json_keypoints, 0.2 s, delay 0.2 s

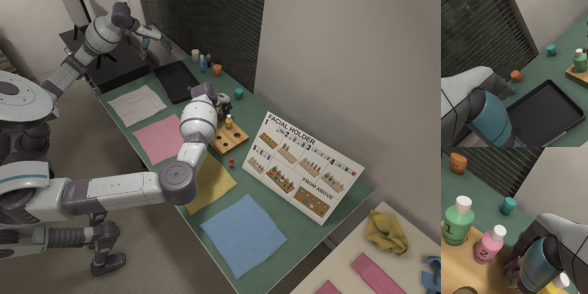R 898 67 70, 0 0 -100, 96 29 0, 19, tips 21 35 153, 30 74 154, 6 75 154. L 710 459 241, 0 0 -100, -100 0 0, 119, tips 22 14 152, 30 -130 154, 6 -130 154. Base. Camera 506 -806 1054, 25 55 -80, 91 -42 -1
{"right": {"points": [898.8, 67.3, 190.1, 879.8, 61.6, 70.1, 916.7, 72.8, 70.0], "thumb": [21.2, 35.4, 153.1], "index": [29.5, 73.8, 153.9], "middle": [6.0, 75.0, 154.4]}, "left": {"points": [709.7, 459.3, 360.9, 640.2, 459.3, 241.0, 779.2, 459.3, 240.9], "thumb": [21.5, 13.7, 151.9], "index": [29.9, -129.7, 153.6], "middle": [5.8, -130.2, 154.5]}, "base": [0.0, 0.0, 0.000]}

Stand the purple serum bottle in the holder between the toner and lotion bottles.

{"right": {"points": [898.3, 66.4, 185.2, 886.4, 62.9, 65.2, 909.1, 69.8, 65.1], "thumb": [22.2, 48.4, 150.0], "index": [29.1, 65.9, 151.3], "middle": [6.5, 69.1, 152.2]}}
